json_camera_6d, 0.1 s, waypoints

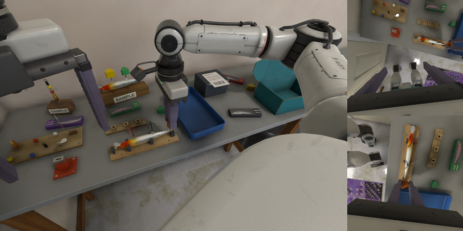R -10 18 537, 0 72 69, -37 -64 67, 26. L -179 46 263, 0 73 68, 72 -47 51, 128. Base. Camera 1297, 0 -73 -68
{"right": {"position": [-0.010, 0.018, 0.537], "rotation": [-0.929, 0.254, -0.268, -0.369, -0.642, 0.672], "gripper": 0.026}, "left": {"position": [-0.179, 0.046, 0.263], "rotation": [-0.689, -0.492, 0.531, 0.724, -0.469, 0.506], "gripper": 0.128}, "base": [0.000, 0.000, 0.000]}

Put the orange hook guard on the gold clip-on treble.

{"right": {"position": [-0.009, 0.026, 0.545], "rotation": [-0.931, 0.246, -0.269, -0.365, -0.632, 0.683], "gripper": 0.000}, "left": {"position": [-0.179, 0.046, 0.263], "rotation": [-0.690, -0.492, 0.531, 0.724, -0.469, 0.506], "gripper": 0.128}, "base": [0.000, 0.000, 0.000]}
